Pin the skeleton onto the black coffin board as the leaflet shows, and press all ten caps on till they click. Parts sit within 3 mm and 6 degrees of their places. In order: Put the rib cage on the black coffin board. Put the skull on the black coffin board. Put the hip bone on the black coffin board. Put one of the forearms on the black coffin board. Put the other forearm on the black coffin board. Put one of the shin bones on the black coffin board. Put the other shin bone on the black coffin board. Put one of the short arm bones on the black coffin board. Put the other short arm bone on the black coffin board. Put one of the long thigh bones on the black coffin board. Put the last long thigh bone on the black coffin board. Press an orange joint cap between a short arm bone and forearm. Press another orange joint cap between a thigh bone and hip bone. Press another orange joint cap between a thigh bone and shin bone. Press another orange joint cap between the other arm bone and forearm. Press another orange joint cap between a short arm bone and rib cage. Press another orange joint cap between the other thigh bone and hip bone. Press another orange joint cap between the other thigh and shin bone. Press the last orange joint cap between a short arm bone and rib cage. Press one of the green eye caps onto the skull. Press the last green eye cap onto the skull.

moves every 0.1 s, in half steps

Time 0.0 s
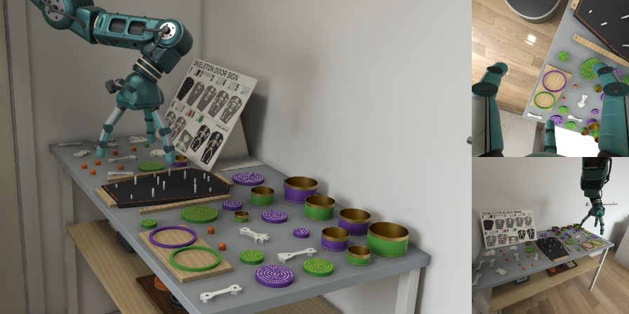C518 R455598566500600500592500539148t500416653i573542653m427542653e411529597

hold
B504500500
B516500500
B531500500
B545500500
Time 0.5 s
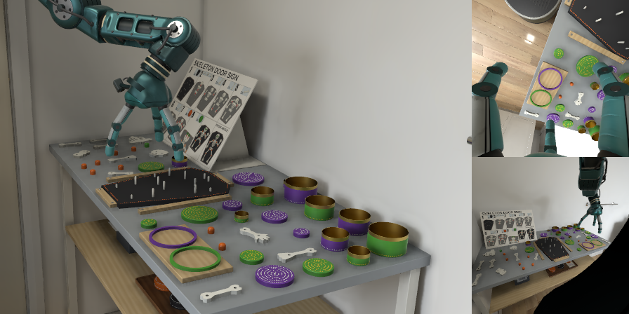C518 R461597569501600500592499539148t500416653i573542653m427542653e416529600

B554500500
B560500500
B560500500
B555500500
B546500500
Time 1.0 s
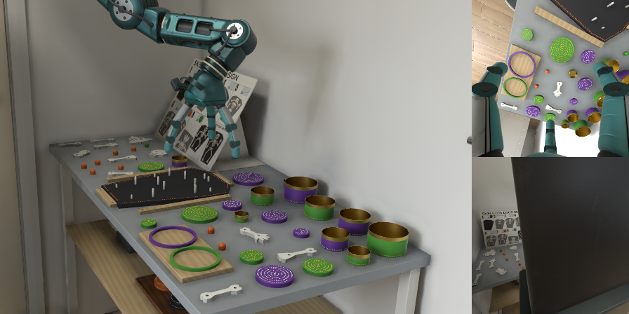C518 R488598580500600500592500539148t500416653i573542653m427542653e443529611

B533500500
B518500500
B506500504
B500500515
B499500531
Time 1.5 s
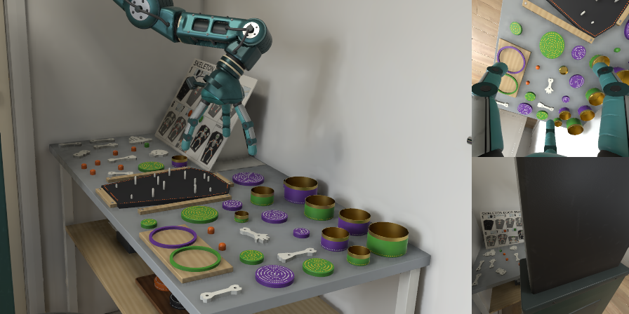C518 R497598586500600500591500541148t500416653i573542653m427542653e452529616

R498498502 B499500547
R505502508 B500500559
B500500568
B500500573
B500500575
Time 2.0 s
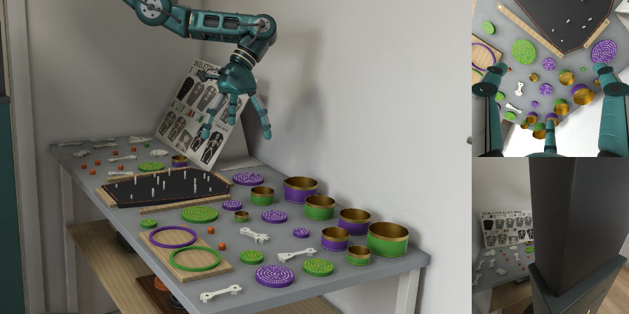C518 R504598617500600500579500561148t500416653i573542653m427542653e454529634

B500500573
B500500567
B500500559
B500500547
B500500534
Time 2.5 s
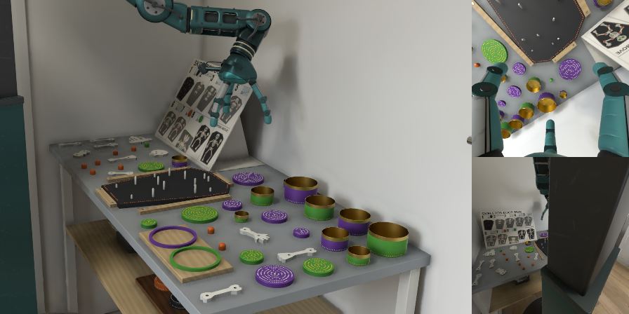C518 R504598646500600500564500577148t500416653i573542653m427542653e451529653

B500500518
R500498496
R499498494
hold
hold
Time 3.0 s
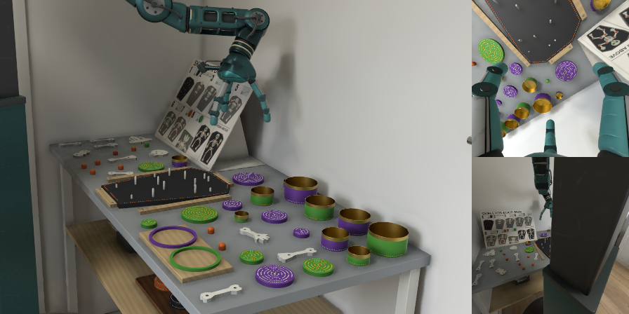C518 R504598648500600500563500578148t500416653i573542653m427542653e450529655

hold
R500502502
R498510500t500506500i495497500m505497500
R494524503500498500500t500512500i490494500m510494500
R483550510500488500500i490494500m510494500
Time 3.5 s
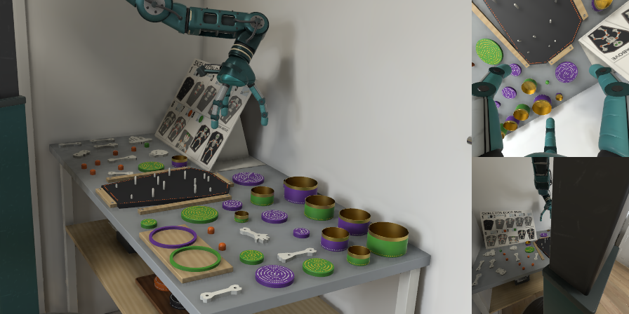C518 R503601648500600500562500579135t500424653i566538653m434538653e450529655

R468574519500476500500t500509500i491495500m509495500
R439588536500456500500t500506500i491495500m509495500
R416590550500440500500t500505500i491495500m509495500
R399590559500430498500t500505500i491495500m509495500
R395582564500424498500t500507500i491495500m509495500
